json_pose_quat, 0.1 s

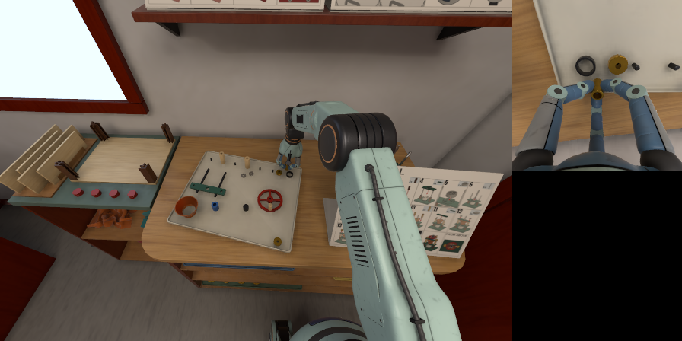R 630 106 32, 1 1 -100, 65 76 1, 12, tips 0 -13 146, 13 8 146, -13 7 146. Base. Camera 46 214 701, 63 3 -77, 5 -100 0
{"arm": {"position": [0.630, 0.106, 0.032], "rotation": [0.005, 0.349, 0.937, 0.005], "gripper": 0.012, "thumb": [0.000, -0.013, 0.146], "index": [0.013, 0.008, 0.146], "middle": [-0.013, 0.007, 0.146]}, "base": [0.000, 0.000, 0.000]}

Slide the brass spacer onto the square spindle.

{"arm": {"position": [0.630, 0.105, 0.047], "gripper": 0.000, "thumb": [0.000, -0.003, 0.141], "index": [0.001, 0.000, 0.139], "middle": [0.000, 0.000, 0.139]}}
